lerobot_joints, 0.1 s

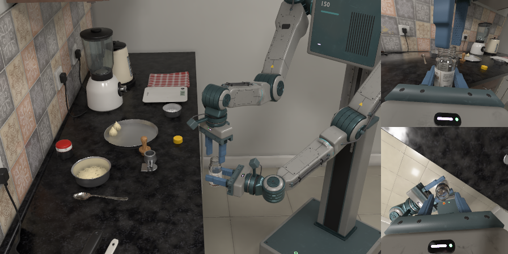R joints 50 -14 58 -9 -109 -164, 737 -92 178, 0 0 -100, -14 -99 0, 52. L joints 38 -12 36 89 -61 -108, 745 -98 104, 34 -94 0, -94 -34 0, 41. Torso joints 927. Camera 1623 688 961, -61 -62 -50, -70 71 -2
{"right_j1.pos": 50.4, "right_j2.pos": -13.9, "right_j3.pos": 58.5, "right_j4.pos": -9.4, "right_j5.pos": -109.3, "right_j6.pos": -164.3, "right_grip.pos": 47, "left_j1.pos": 38.0, "left_j2.pos": -11.6, "left_j3.pos": 35.8, "left_j4.pos": 89.2, "left_j5.pos": -61.3, "left_j6.pos": -107.6, "left_grip.pos": 37, "t1.pos": 927.3}

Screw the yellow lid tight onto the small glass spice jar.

{"right_j1.pos": 47.1, "right_j2.pos": -11.7, "right_j3.pos": 68.3, "right_j4.pos": -9.0, "right_j5.pos": -113.5, "right_j6.pos": -165.8, "right_grip.pos": 59, "left_j1.pos": 37.8, "left_j2.pos": -11.6, "left_j3.pos": 36.1, "left_j4.pos": 89.0, "left_j5.pos": -61.2, "left_j6.pos": -107.4, "left_grip.pos": 28, "t1.pos": 927.3}
